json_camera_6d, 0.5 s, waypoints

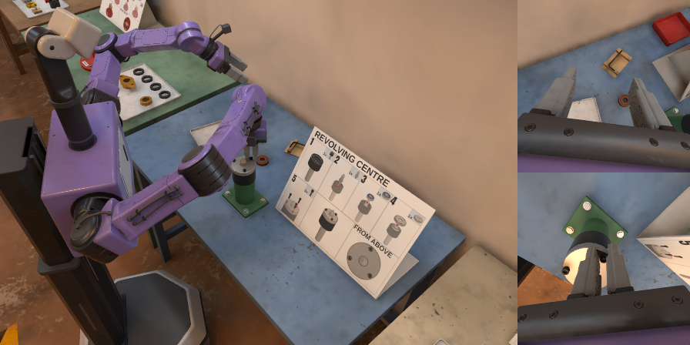R -23 -51 1324, 2 71 71, 100 0 -2, 13. L -52 -328 1426, 77 42 48, 6 71 -70, 68. Base. Camera 1883, -1 -70 -71
{"right": {"position": [-0.023, -0.051, 1.324], "rotation": [0.010, -0.709, 0.706, 1.000, -0.005, -0.018], "gripper": 0.013}, "left": {"position": [-0.052, -0.328, 1.426], "rotation": [0.637, -0.569, -0.520, 0.059, 0.708, -0.704], "gripper": 0.068}, "base": [0.000, 0.000, 0.000]}

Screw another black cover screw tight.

{"right": {"position": [-0.020, -0.048, 1.321], "rotation": [-0.965, -0.178, 0.193, 0.262, -0.687, 0.677], "gripper": 0.013}, "left": {"position": [-0.052, -0.328, 1.426], "rotation": [0.637, -0.569, -0.520, 0.059, 0.708, -0.704], "gripper": 0.068}, "base": [0.000, 0.000, 0.000]}
